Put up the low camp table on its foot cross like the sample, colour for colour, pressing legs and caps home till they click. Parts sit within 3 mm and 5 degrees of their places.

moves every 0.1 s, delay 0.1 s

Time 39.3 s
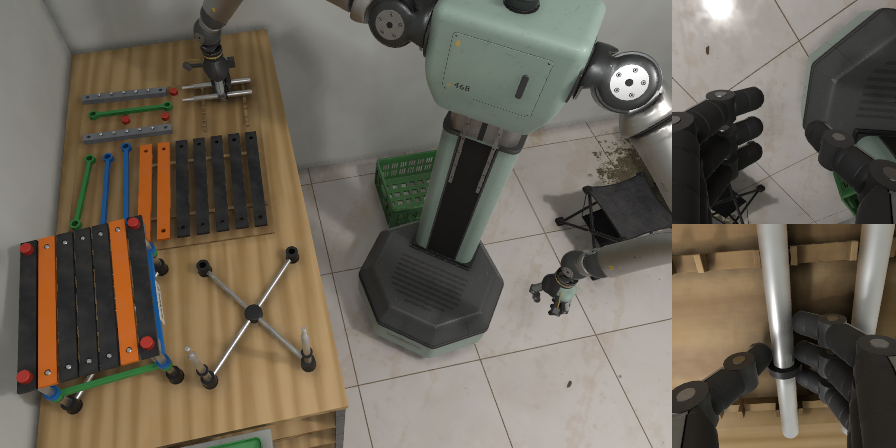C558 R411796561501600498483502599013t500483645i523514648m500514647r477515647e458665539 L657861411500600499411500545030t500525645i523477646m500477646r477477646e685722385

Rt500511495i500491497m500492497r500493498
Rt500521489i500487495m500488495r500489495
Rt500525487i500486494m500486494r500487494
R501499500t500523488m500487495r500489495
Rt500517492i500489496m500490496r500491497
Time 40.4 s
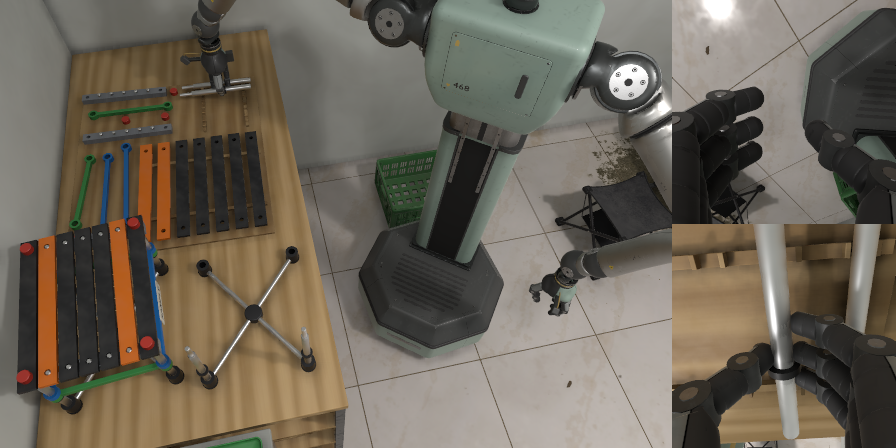C558 R411786557500600494480506598010t500485645i523512647m500513647r477513646e462653540 L657861411500600500411500545030t500525645i523477646m500477646r477477646e685722385

R504488447480484504500t500521490i500487495m500488496r500489496
R504494442478482506500t500523488i500486494m500486495r500487495
R504494440478482507500t500524488i500485494
R504493440478483509500m500486494
R504492439478484511500i500486494e503512511
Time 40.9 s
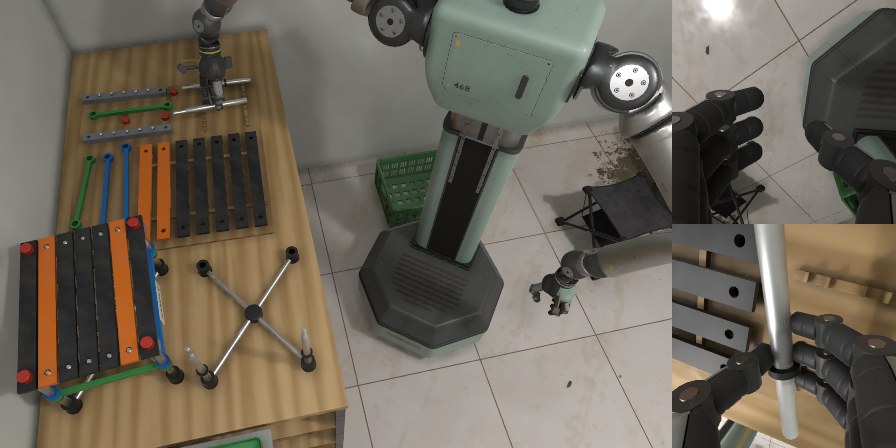C558 R412779527498591459450535579010t500485645i523512647m500512647r477513646e465652544 L657861411500600499411500545030t500525645i523477646m500477646r477477646e685722385

R505491440478484512500e502516511
R504490440478485513500t500521490i500488495m500488495r500489496
R504489440479486514500t500522489i500487495r500488495
R504488440479487515500t500521490i500488495r500489496
R504486440478489516500t500522489i500487495r500488495
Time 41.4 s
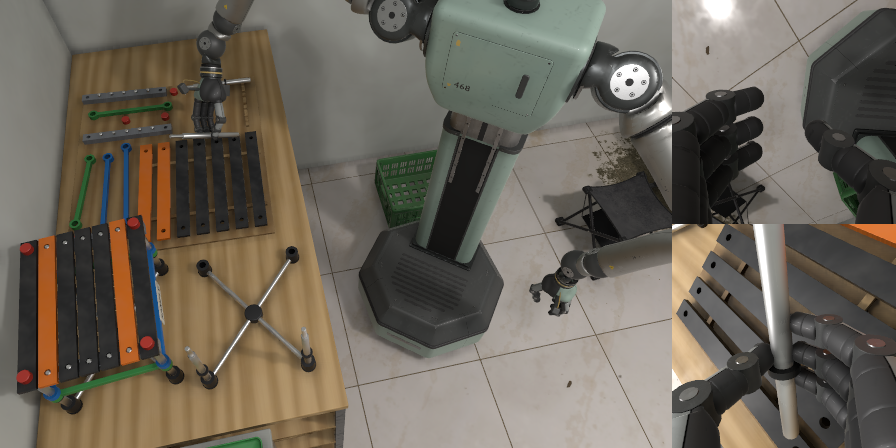C558 R413773493495567426422544545010t500485645i523512647m500512647r477513646e464661547 L657861411500600499411500545030t500525645i523477646m500477646r477477646e685722385

R504485440478490517500t500523489m500487495
R504484441478491518500
R504484441478492519500t500521490i500488495m500488495r500489495
R505484440478494520500t500522489i500487495
R504485440479496520500t500523489m500487495r500488496
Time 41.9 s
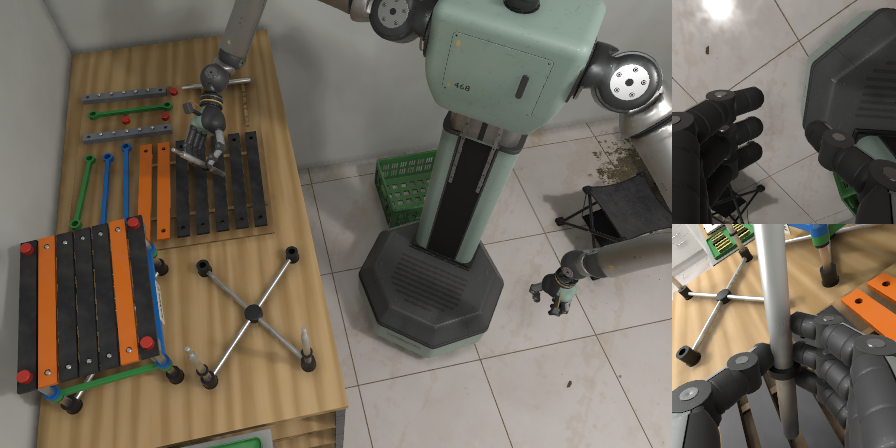C558 R415764460493530405405526515010t500485645i523512647m500512647r477513646e457679538 L657861411500600500411500545030t500525645i523477646m500477646r477477646e685722385

R504488439480497520500t500521490i500488495m500488495r500489496
R504492439482498517500t500522489i500487495
R504503439489499511500t500517492i500490496m500490496r500491496
R502513443t500516493m500491497r500491497
R502514451t500519492i500489496m500489496r500490496
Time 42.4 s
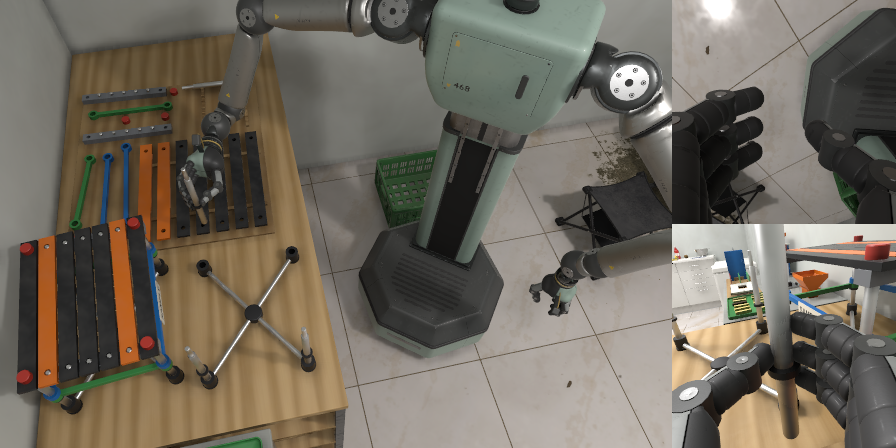C558 R416761427493499400400501507010t500485645i523512647m500512647r477513646e453699519 L657861411500600500411500545030t500525645i523477646m500477646r477477646e685722385

R502512463t500521490i500488495m500488495r500489496
R501509475t500523489i500486495m500487495r500488495
R500505486t500521490i500488495m500488495r500489495
R500502495t500518491i500489496m500490496r500490496
Rt500516493i500491497m500491497r500492497
